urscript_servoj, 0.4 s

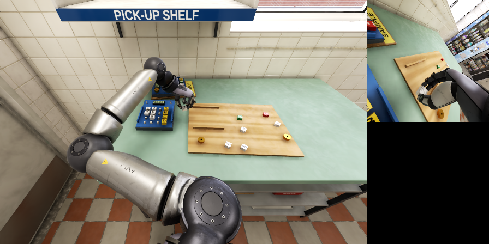R joints 92 -5 -107 102 57 -80 44, 263 -511 84, -1 0 -100, -82 -57 0, 16, tips 13 26 104, 20 54 105, 5 54 105, -9 36 48. Torso joints 581. Base. Head -67 45. Camera 83 -77 457, 28 -65 -70, -92 -39 0
servoj([1.6117, -0.0795, -1.8736, 1.7819, 1.0021, -1.3977, 0.7752])
rq_move(205)
set_thumb([0.013, 0.026, 0.104])
set_index([0.020, 0.054, 0.105])
set_middle([0.005, 0.054, 0.105])
set_ring([-0.009, 0.036, 0.048])
set_torso([0.581])
set_base([0.000, 0.000, 0.0000])
set_head([-1.1684, 0.7782])

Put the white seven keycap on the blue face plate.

servoj([1.5909, -0.1313, -1.8886, 1.3516, 0.9604, -1.7919, 1.3362])
rq_move(251)
set_thumb([0.014, 0.036, 0.101])
set_index([0.019, 0.049, 0.104])
set_middle([0.005, 0.050, 0.103])
set_torso([0.579])
set_base([0.000, 0.000, 0.0001])
